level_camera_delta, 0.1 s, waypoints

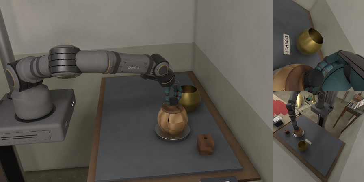R 117 526 920, -1 100 -1, 69 1 72, 34, tips 13 15 104, 18 62 105, 3 63 105. Base. Camera 694, -2 46 89, 100 5 0

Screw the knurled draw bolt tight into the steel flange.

R500502500500562500486t503533488i499477493m501488496 B500499500
